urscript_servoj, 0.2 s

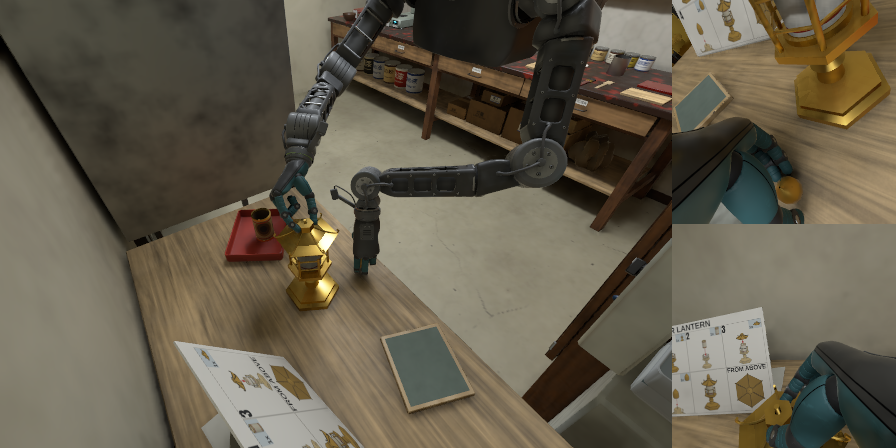R joints 44 2 -56 66 34 -36 65, 626 171 229, -3 73 -68, 100 3 0, 13, tips 16 27 124, 15 66 126, 7 45 62, -10 43 56. L joints 24 26 -55 86 13 -86 104, 474 172 21, -15 -21 -97, -54 -80 26, 38, tips 15 -20 124, 23 -73 125, 6 -74 125, -10 -40 66. Torso joints 530. Camera 847 652 690, -40 -63 -66, -84 55 -2
servoj([0.7707, 0.0403, -0.9850, 1.1557, 0.5861, -0.6206, 1.1285]) # right
rq_move(220) # right
set_thumb([0.016, 0.027, 0.124]) # right
set_index([0.015, 0.066, 0.126]) # right
set_middle([0.007, 0.045, 0.062]) # right
set_ring([-0.010, 0.043, 0.056]) # right
servoj([0.4188, 0.4576, -0.9560, 1.5031, 0.2296, -1.5087, 1.8092]) # left
rq_move(153) # left
set_thumb([0.015, -0.020, 0.124]) # left
set_index([0.023, -0.073, 0.125]) # left
set_middle([0.006, -0.074, 0.125]) # left
set_ring([-0.010, -0.040, 0.066]) # left
set_torso([0.530])

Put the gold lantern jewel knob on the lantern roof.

servoj([0.7712, 0.0407, -0.9849, 1.1560, 0.5872, -0.6226, 1.1287]) # right
rq_move(255) # right
set_thumb([0.016, 0.032, 0.123]) # right
set_index([0.016, 0.060, 0.125]) # right
rq_move(174) # left
set_thumb([0.015, -0.024, 0.125]) # left
set_index([0.023, -0.069, 0.126]) # left
set_middle([0.006, -0.070, 0.125]) # left
set_ring([-0.010, -0.040, 0.067]) # left
